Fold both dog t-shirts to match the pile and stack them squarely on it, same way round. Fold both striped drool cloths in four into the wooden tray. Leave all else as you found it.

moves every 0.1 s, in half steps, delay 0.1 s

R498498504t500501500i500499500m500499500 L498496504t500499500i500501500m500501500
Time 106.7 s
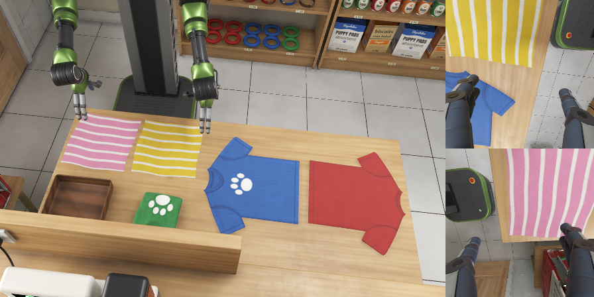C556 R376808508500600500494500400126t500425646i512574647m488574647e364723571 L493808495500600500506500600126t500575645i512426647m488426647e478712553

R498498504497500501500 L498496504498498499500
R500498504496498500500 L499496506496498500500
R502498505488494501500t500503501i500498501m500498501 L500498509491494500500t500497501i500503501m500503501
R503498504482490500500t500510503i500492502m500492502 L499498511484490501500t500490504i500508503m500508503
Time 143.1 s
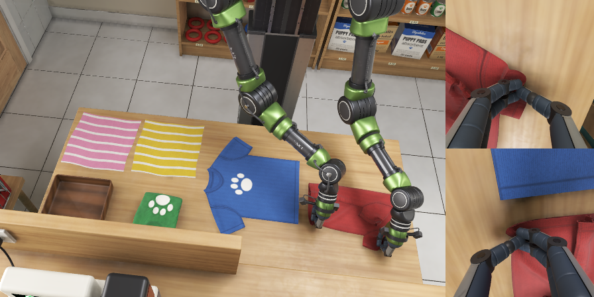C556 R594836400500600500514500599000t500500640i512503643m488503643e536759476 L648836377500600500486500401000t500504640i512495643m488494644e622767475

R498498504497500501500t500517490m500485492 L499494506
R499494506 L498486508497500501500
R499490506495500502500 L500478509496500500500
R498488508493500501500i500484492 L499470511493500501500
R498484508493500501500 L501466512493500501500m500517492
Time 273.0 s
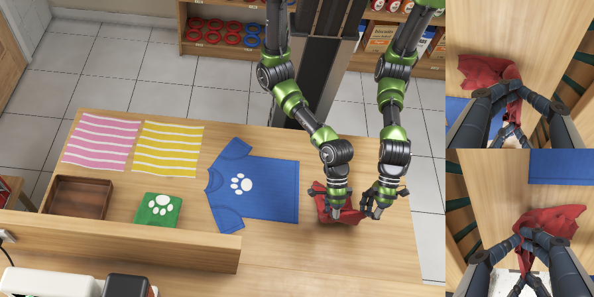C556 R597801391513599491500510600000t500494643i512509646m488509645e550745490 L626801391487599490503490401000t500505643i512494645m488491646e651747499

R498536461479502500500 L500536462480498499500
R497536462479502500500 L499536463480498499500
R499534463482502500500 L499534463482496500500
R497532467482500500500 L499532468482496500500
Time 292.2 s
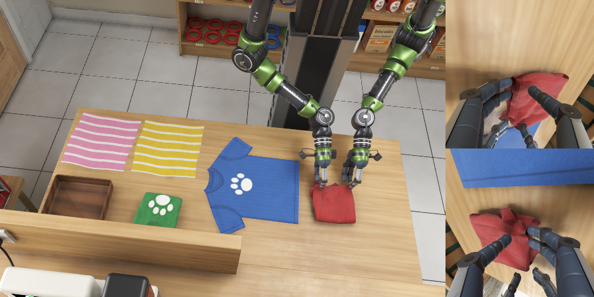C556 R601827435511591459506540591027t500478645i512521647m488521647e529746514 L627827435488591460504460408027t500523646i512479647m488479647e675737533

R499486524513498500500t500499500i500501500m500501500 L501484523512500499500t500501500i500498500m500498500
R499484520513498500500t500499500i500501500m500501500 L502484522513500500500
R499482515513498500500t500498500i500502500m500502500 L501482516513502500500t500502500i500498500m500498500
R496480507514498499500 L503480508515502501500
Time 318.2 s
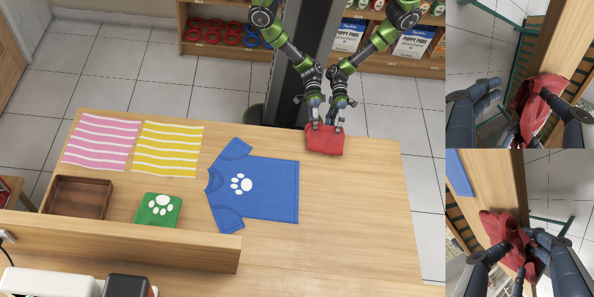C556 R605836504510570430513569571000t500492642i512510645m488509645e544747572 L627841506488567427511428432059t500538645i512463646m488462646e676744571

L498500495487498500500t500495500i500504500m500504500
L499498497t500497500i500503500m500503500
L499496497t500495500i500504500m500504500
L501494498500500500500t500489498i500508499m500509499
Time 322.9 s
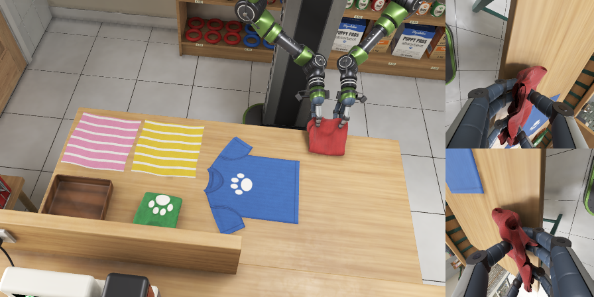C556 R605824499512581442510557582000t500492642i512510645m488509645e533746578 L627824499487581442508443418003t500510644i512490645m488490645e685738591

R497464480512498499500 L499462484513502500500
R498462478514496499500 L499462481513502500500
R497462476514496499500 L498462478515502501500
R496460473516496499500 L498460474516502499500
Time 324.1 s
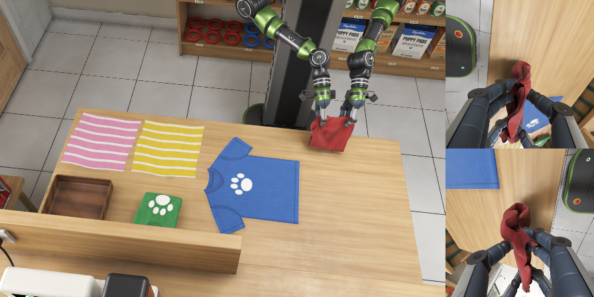C556 R604807487516592465505535594000t500493642i512510646m488510645e534745582 L627806487486592465506465407003t500510643i512490645m488490645e673739598

R497462471517498502500t500514493i500486494m500487495 L499462472515504501500
R498462474515498501500 L498462474516504499500
R498462474515498501500 L500464475518504500500
R497464476516496499500 L497462476518504500500
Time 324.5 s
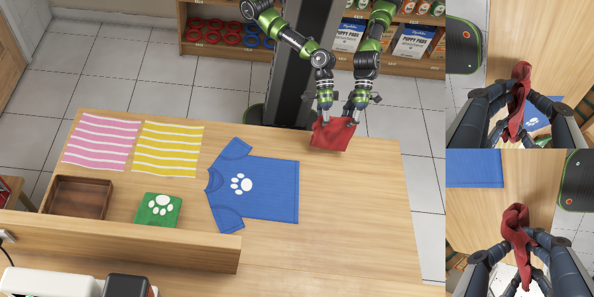C556 R603801483515595474503526596000t500493642i512511646m488510645e538746580 L626801483485595473505473404003t500509643i512490645m488490645e668741595

R497462476518496500500 L499462477518504500500
R497460476518496500500 L497460476518504500500
R498458474520496501500 L498458474519504499500
R497460476521498500500 L500460475521502500500
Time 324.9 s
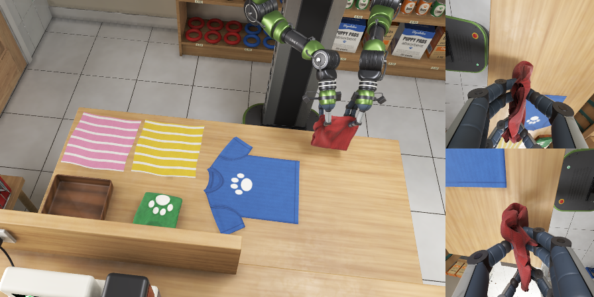C556 R603795479516597483502517598000t500493642i512511646m488510646e542746576 L626795479484597482503482402003t500509643i512490645m488490645e664743589

R497462476519498499500 L499462477519502499500
R498464478518498500500 L499464477518502500500
R499468481516496499500 L499466481516502499500
R499470484513496500500 L499470484513502500500
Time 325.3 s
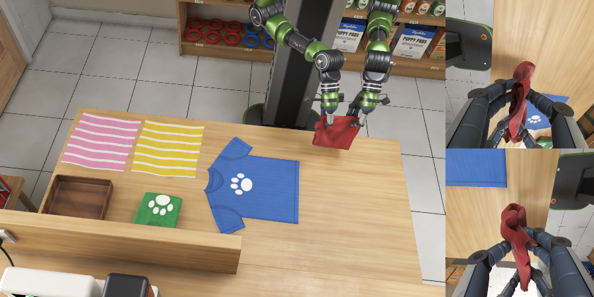C556 R603790475516598493500507600000t500494642i512511646m488510646e547747570 L626790476484598492502493400003t500509643i512489646m488490645e660745581

R498478490511498501500 L498476490511502501500
R499484493 L499482493
R497490496504500500500 L499490497504502500500
hold
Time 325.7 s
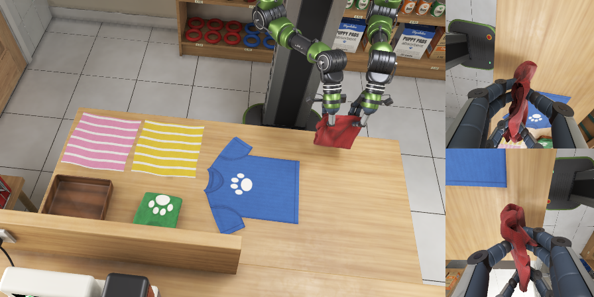C556 R603787474516599499499502600000t500494642i512511646m488510646e549746565 L626786474484599498501498400003t500509643i512489646m488490645e658746575

Lm500513494
hold
hold
hold
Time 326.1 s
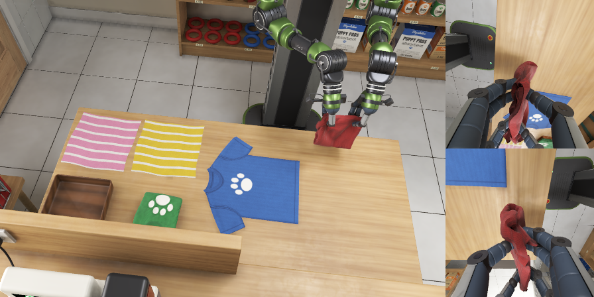C556 R603786473516599499499501600000t500494642i512511646m488510646e550746564 L626786474484599499501499400003t500509643i512489646m488490645e658746574

hold
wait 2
B502497500
B505492499
B510484498
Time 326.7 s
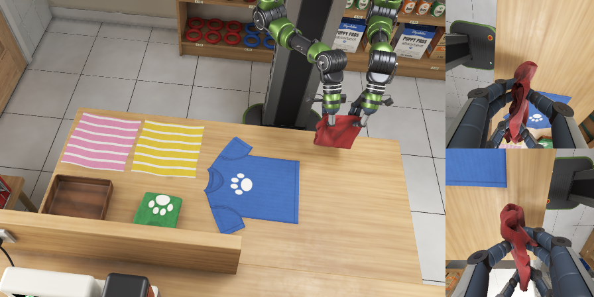C556 R602786473516599499499501600000t500494642i512511646m488510646e549746564 L626786473484599499501499400003t500509643i512489646m488490645e657746574

B515477497
B519470496
B523464495
B526459495
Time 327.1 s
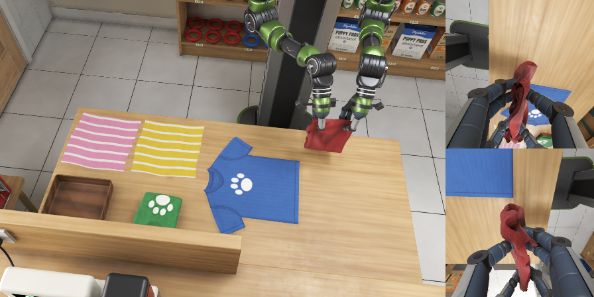C556 R591786467516599499500501600000t500494642i512511646m488510646e540746560 L614786468484599499500499400003t500509643i512489646m488490645e648746568

B530454494
B532449493
B535445493
L497498501 B537441493
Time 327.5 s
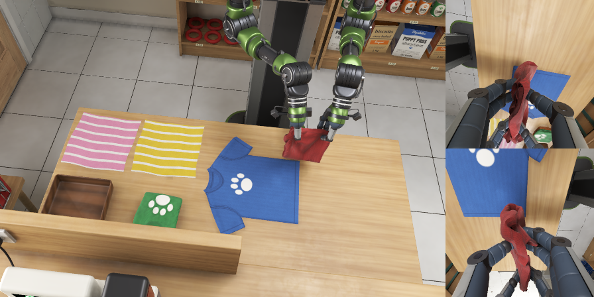C556 R569786456516599499502501600000t500494642i512511646m488510646e521746550 L592786456484599499498499400003t500509643i512489646m488490645e629746557

B539439492
B539437491
B540436492
B540435492
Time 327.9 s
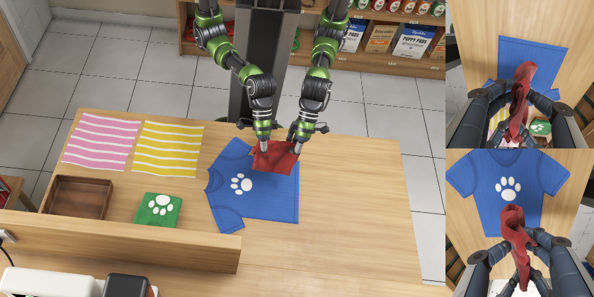C556 R539786443516599499504501600000t500494642i512511646m488510646e495746538 L563786442484599500496499400003t500509643i512489646m488490645e603746542

B541436492
B539437492
B538439492
B536442492
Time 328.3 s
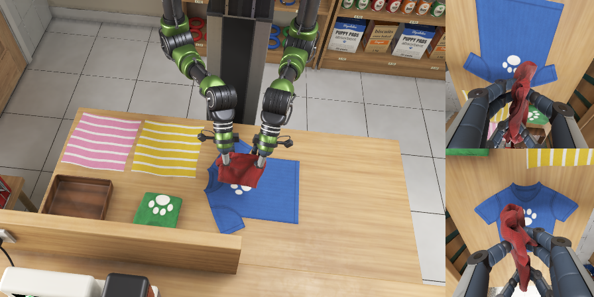C556 R509786430516599498506501600000t500494642i512511646m488510646e466746526 L532786428484599500493499400003t500509643i512489646m488490645e574746528

B535446493
R503498504 B532450494
B529455494
B525461495
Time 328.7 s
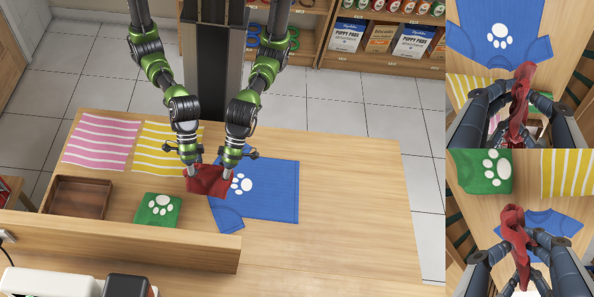C556 R483786419516599498508501600000t500494642i512511646m488510646e441746516 L506786417484599500491499400003t500509643i512489646m488490645e550746516

B521467496
B517472496
B513479497
B509486498
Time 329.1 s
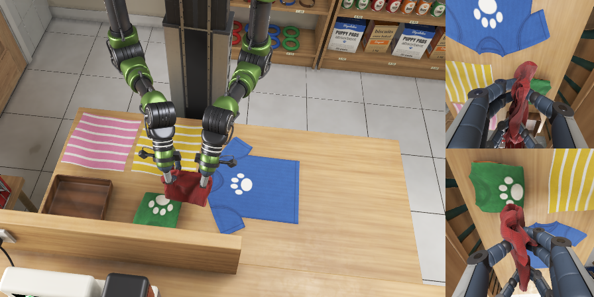C556 R467786413516599498510501600000t500494642i512511646m488510646e426746510 L490786411484599500490499401003t500509643i512489646m488490645e534746508

B505493499
hold
hold
hold
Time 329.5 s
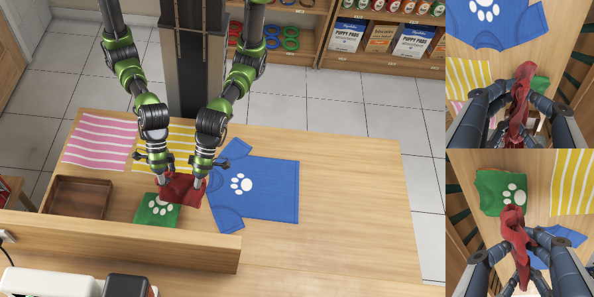C556 R464786412516599498510501600000t500494642i512511646m488510646e421746509 L487786410484599501490499401003t500509643i512489646m488490645e530746506

hold
hold
hold
hold
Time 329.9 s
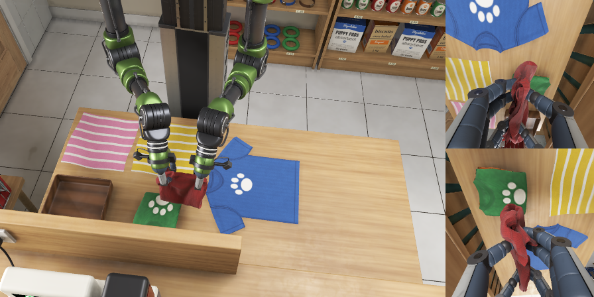C556 R465786412516599498510501600000t500494642i512511646m488510646e422746508 L488786410484599500490499401003t500509643i512489646m488490645e530746506

hold
hold
hold
hold
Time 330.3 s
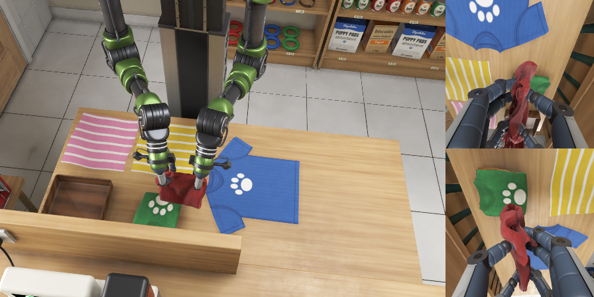C556 R464786412516599498510501600000t500494642i512511646m488510646e421746508 L487786410484599500490499401003t500509643i512489646m488490645e530746506

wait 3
R498500504 L498500504
R495500506 L495500506
R489500512503502499500 L488500510503502499500
R482500518 L483500516504504500500
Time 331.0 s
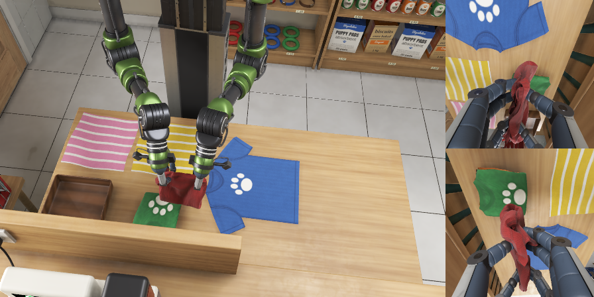C556 R464786412516599498510501600000t500494642i512511646m488510646e421746509 L487786410484599500490499401003t500509643i512489646m488490645e530746506

R476502524505504498500 L476502519506506501500
R471504525507504499500 L472502524506506501500
R468504531508504497500 L468504526509506500500
R465504531510504498500 L465504527509508500500
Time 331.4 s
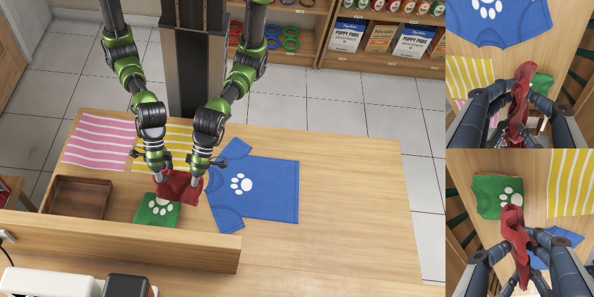C556 R461787415517599500511498599000t500494642i512511646m488510646e420746511 L484787412484599503488501401003t500509643i512489646m488490645e530746506

R464506533511504497500 L465506529510508498500
R463506535511504497500 L462506530512508499500
R463506535511504497500 L463506528512508499500
R464506533510504498500 L465506529511508501500
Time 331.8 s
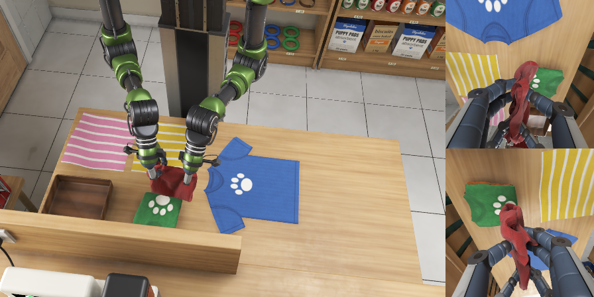C556 R456788420518598505514493599000t500494642i512511646m488510646e418747514 L479788416485598509484506402003t500509643i512489646m488490645e530746504

R468506531510504498500 L468506526509508500500
R473508526510502498500 L473506526509506500500
R479508523508502497500 L478506520510504498500
R484508518508500497500 L483508516510504498500
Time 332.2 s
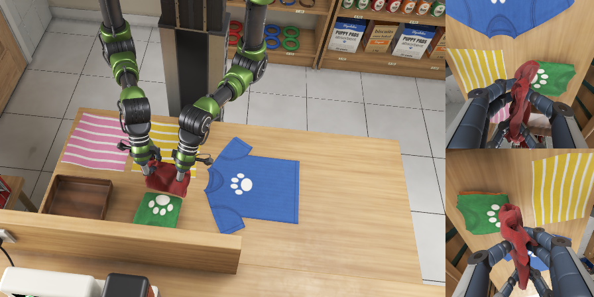C556 R451789424520598509515488598000t500494642i512511646m488510646e417747518 L474789420485598515480512403003t500509643i512489646m488490645e529746502

R488508514508500497500 L489508512509504500500
R493510510508500497500 L493510510507502499500
R495512509507500499500 L496512507507502499500
R496514507507498499500m500486494 L497514505508502497500
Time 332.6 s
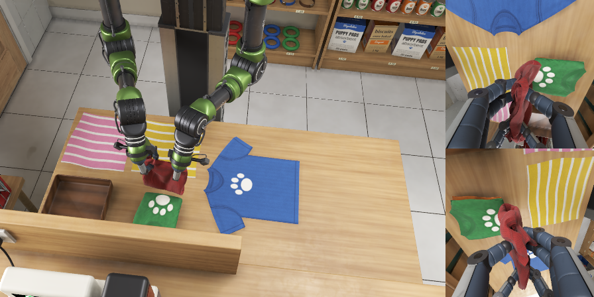C556 R449790427521597514515483597000t500494642i512511646m488510646e417747519 L471790422486597520478517404003t500509643i512489646m488490645e528747501

R497514505509498500500 L497514505508502497500
R497516505507498499500 L499514506507502499500
R498516504507500499500 L499514506507502499500
R500514504507500499500i500485493 L500514504507500499500
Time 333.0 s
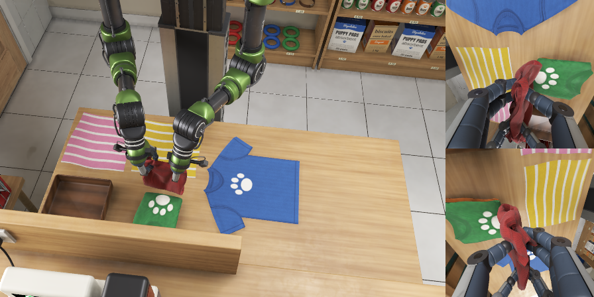C556 R448792427521596518514479597000t500494642i512511646m488510646e417747518 L471792423487596524478521405003t500509643i512489646m488490645e527747499

R500510504 L498510504
L499508502
R498504504
R499502502 L501502503
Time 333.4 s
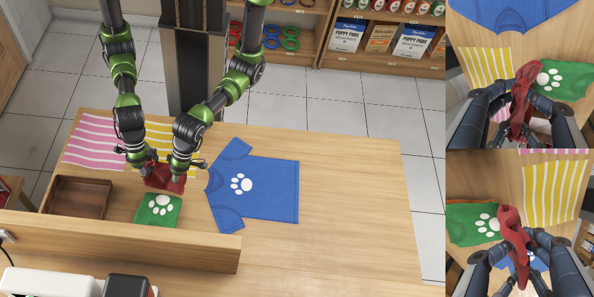C556 R448794428522595521514476596000t500494642i512511646m488510646e418747517 L471794424488596527478524406003t500509643i512489646m488490645e527747498

hold
hold
hold
R500502500501498498500 L500502500
R500506500 L500506500502502501500
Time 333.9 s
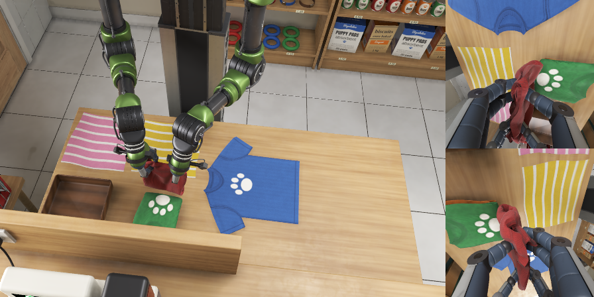C556 R448795428522595521514476596000t500494642i512511646m488510646e418747517 L471795424488596527478524405003t500509643i512489646m488490645e527747498

R499512497 L499512497
R499518497 L500518496
R498524495502500501500 L499522493
R499526493 L499526493501500498500
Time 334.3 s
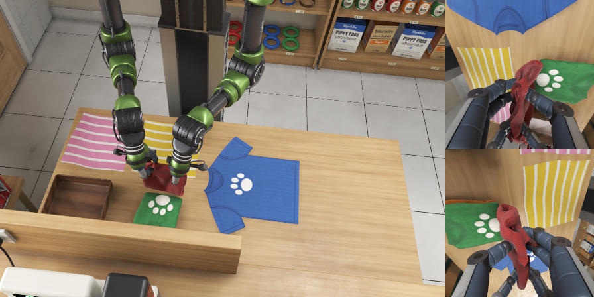C556 R448796427522595522513475596000t500494642i512511646m488510646e418747516 L470796423488595528477525406003t500509643i512489646m488490645e526747498

R498526490 L498524490503500499500
R497522489503500499500 L498524490
R496518486 L496518486
R497514485503500499500 L497514485503500499500
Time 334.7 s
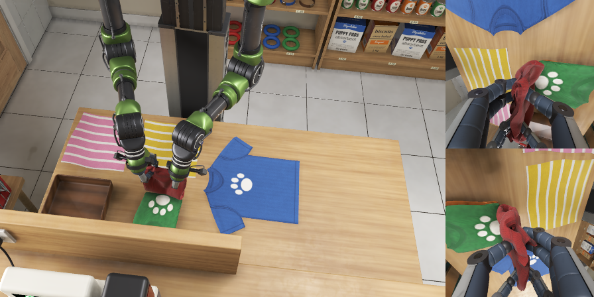C556 R447800426522595523513474596000t500494642i512511646m488510646e418747514 L470800422488595529477526406003t500509643i512489646m488490645e525747496

R495512479503500499500 L495510479
R494510477 L497508476503502499500
R494506472503500499500 L494508472503502499500
R493506469504500500500 L494506468504502500500
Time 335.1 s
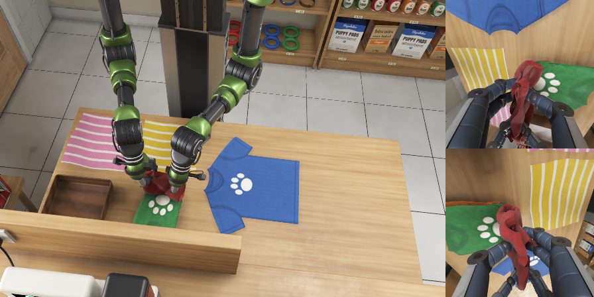C556 R447803423522594524513472595000t500494642i512511646m488510646e419746511 L470803419489595530477527407003t500509643i512489646m488490645e523746493

R494506468504498500500 L494506468
R494506465504498500500 L494506465504500500500
R494508465 L494508465
R494508465503500499500 L494508465503500499500
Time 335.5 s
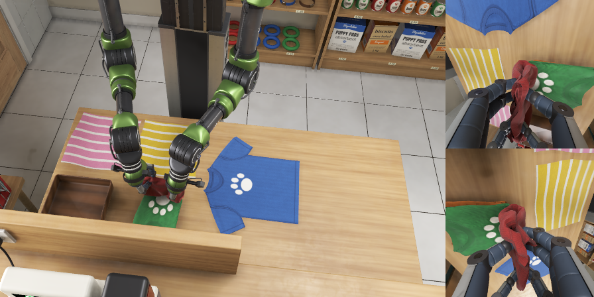C556 R446804418522594527513470595000t500494642i512511646m488510646e420746505 L469804414489594533476529407003t500509643i512489646m488490645e521746488

R493510467503500499500 L493510467503500499500
R493512467503500499500 L494510468503500499500
R493514467503500499500 L494514468503500499500
R493516467503500499500 L494516465503502499500
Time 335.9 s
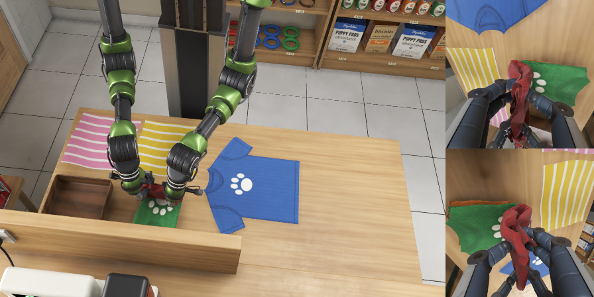C556 R445805412523593528512468594000t500494642i512511646m488510646e421745499 L467805408489593534477531408003t500509643i512489646m488490645e518745482

R494518465 L494518465
R493520467503500499500 L494518465503502499500
R493520467 L493520467
R492520469 L494520468
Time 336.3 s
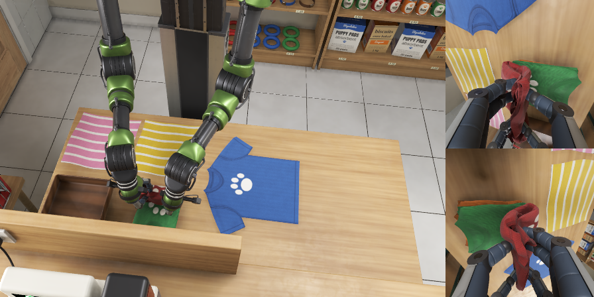C556 R444808407523593530512467594000t500494642i512511646m488510646e421743492 L467808402490593536476533409003t500509643i512489646m488490645e515743476

R493520469502498501500 L493520469
R493520471 L495520470502500501500
R494520472 L494522472
R494522472 L496522473503500499500
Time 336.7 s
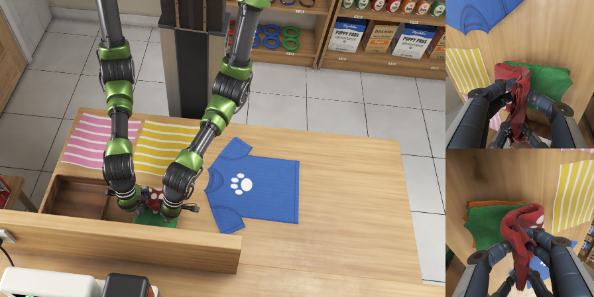C556 R443812402523592531511466593000t500494642i512511646m488510646e421741486 L465812397490592537476534409003t500509643i512489646m488490645e513741470

R494526472501500498500 L496524473
R494528472 L494526472
R495528475 L493528474
R495526475502500501500 L493526474500500500500
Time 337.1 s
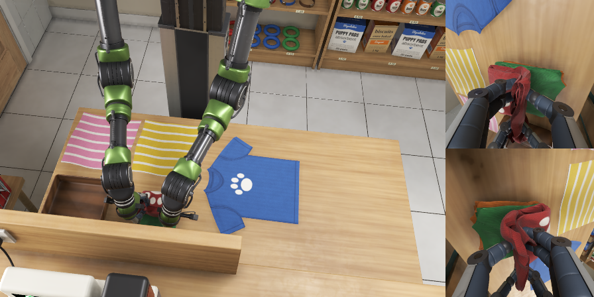C556 R442816397523592532511465593000t500494642i512511646m488510646e422739480 L465816393491592538476535410003t500509643i512489646m488490645e510739464

R496524478 L496524478
R497520480 L499520481
R496518486 L499516486500500500500
R497512492 L498512490
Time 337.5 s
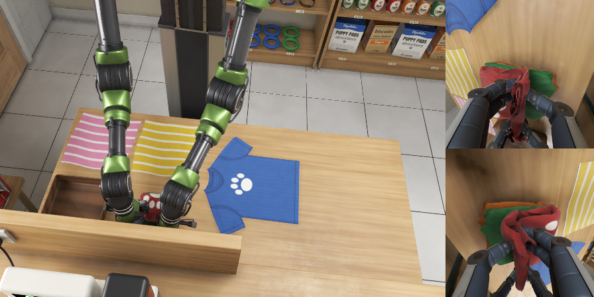C556 R441820393523591533511464593000t500494642i512511646m488510646e422736474 L464820389491592539476536410003t500509643i512489646m488490645e508736459

hold
R498502499
hold
L501500503
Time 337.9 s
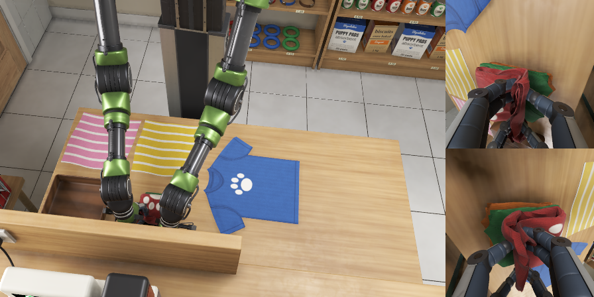C556 R441822392523592533511464593000t500494642i512511646m488510646e422735471 L464821388491592539476536410003t500509643i512489646m488490645e507734456

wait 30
R500498500498500499500t500513494i500486494m500487494 L500498500
R501500498497500501500t500511495i500487495m500488495 L501498498497500501500
R499500497496502500500t500510495i500488495m500489495 L499498497495500502500t500485493
R500500496493502501500t500506497i500491496m500492496 L500500496493498501500t500489496i500511496m500509497
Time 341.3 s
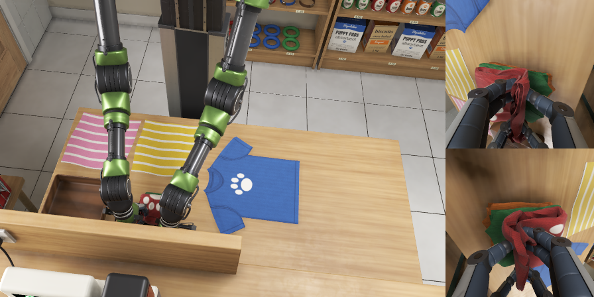C556 R441822391523592532511465593000t500494642i512511646m488510646e422735471 L464822387491592538476535410003t500509643i512489646m488490645e507734456

R498500495490502502500t500496501i500499499m500500499 L498500495492498503500t500501500i500501499m500500499
R498498495489502503500t500490503i500505500m500506501 L498500495490498502500t500508503i500495501m500495501
R497498492489502503500t500489503i500506500m500507501 L497498492489498503500t500509503i500494501m500494501
R499498493487502502500t500486502i500510500m500512501 L497498492487498502500t500512502i500490501m500490501
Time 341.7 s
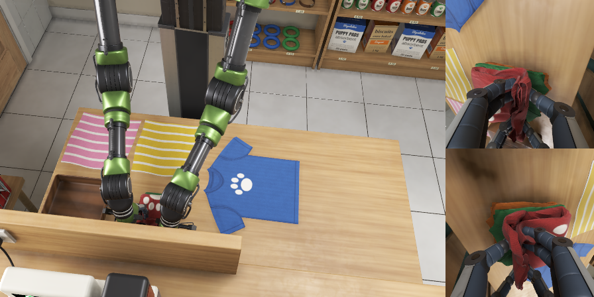C556 R441822390523593528513469594009t500487644i512514646m488512646e422736473 L463822386489593534477531408010t500514645i512486646m488487646e508735457

R500500491487502502500t500493501i500505501m500507501 L498498490487498502500t500506500i500495500m500495500
R498498490486502501500t500493500i500508500m500508500 L498498490486498501500t500508500i500492500m500492500
R498498490486502501500i500505500m500504500 L498498490485498503500t500502500i500497500m500497500
R498498490486502501500t500493500i500508500m500507500 L498498490485498503500t500507500i500492500m500492500
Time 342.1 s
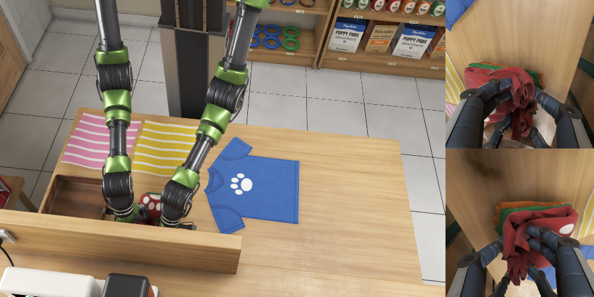C556 R440822388522595521514475596029t500476645i512522646m488522647e422737475 L463822384488595528477524406029t500524646i512478647m488478647e508736460

R498498490487502502500t500497500i500504500m500504500 L498498490486498504500t500503500i500497500m500496500
R498498490487502502500t500493500i500507500m500507500 L498496490487498502500t500508500i500492500m500492500
R498496490487502502500t500496500i500504500m500504500 L498496490487498502500t500503500i500497500m500497500
R497496492487502502500t500493500i500507500m500507500 L497496492487498502500t500507500i500492500m500493500
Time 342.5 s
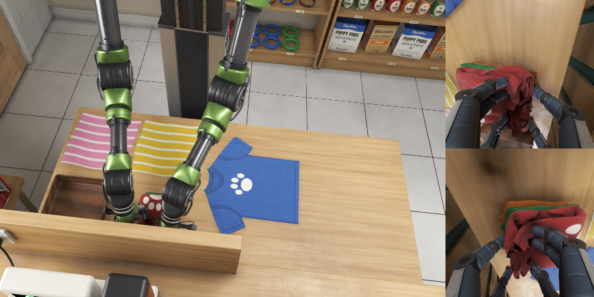C556 R440822386521597515515482597042t500470645i512529646m488528647e422738477 L463822382486597521478517404041t500530646i512472647m488471647e509738462

R497496492489502503500t500497500i500503500m500504500 L497496492490498502500t500503500i500497500m500497500
R498496495490502502500t500495500i500505500m500506500 L498496495490498502500t500506500i500494500m500494500
R498496495492502503500 L500498496493498501500t500503500i500497500m500497500
Rt500496500i500504500 L501498498495498502500t500504500i500496500m500496500
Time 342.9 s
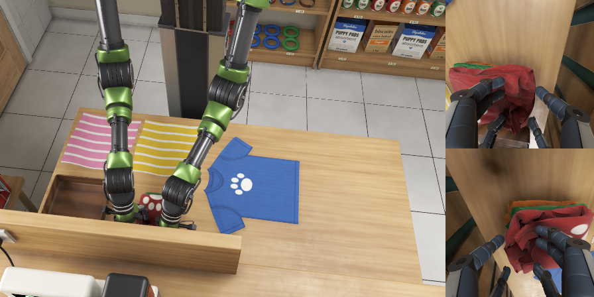C556 R440821385520598509516488598052t500465645i512534646m488534647e422739479 L462821380485598515479511403052t500535646i512466647m488466647e510738464

Rt500498500m500502500 L501498498
R500498500497500501500 L500498500497500501500
L500498500
hold
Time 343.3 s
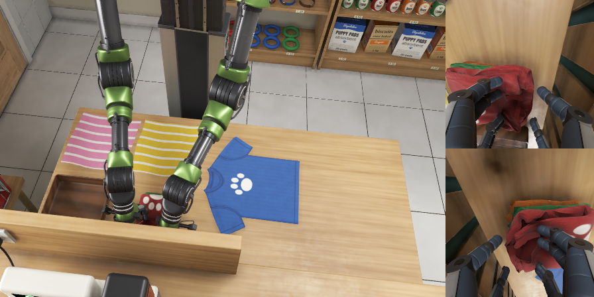C556 R439821384519598507517490598057t500462645i512537646m488536647e422739480 L462821380485598513479510403057t500538646i512464647m488464647e510739465

hold
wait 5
R499496502497500501500 L501494503
R500494500496502500500t500501500m500499500 L501490503497498501500t500499500i500501500m500501500
R498490499493502501500i500499500 L502482505495498502500
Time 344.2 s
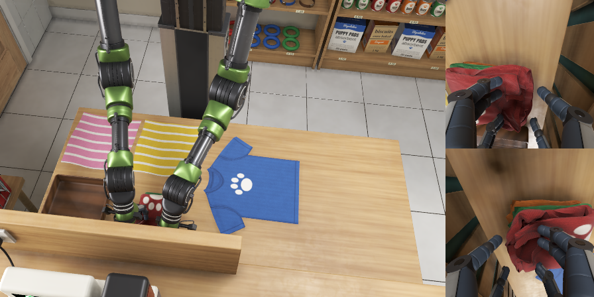C556 R439821384519598506517491598057t500462645i512537646m488537647e422739480 L462821380485598513479509403057t500538646i512464647m488464647e510739465

R498486499490502502500i500500501 L503476506490498502500
R499484497487502502500t500504500i500496500m500497500 L506470510490498502500t500494499i500505499m500504499
R499484497485502503500t500502500i500497500m500498500 L508466511488498501500t500497500i500503500m500503500
R498484495485502503500t500506499i500495499m500495499 L508462511487498502500t500493499i500506499m500505500
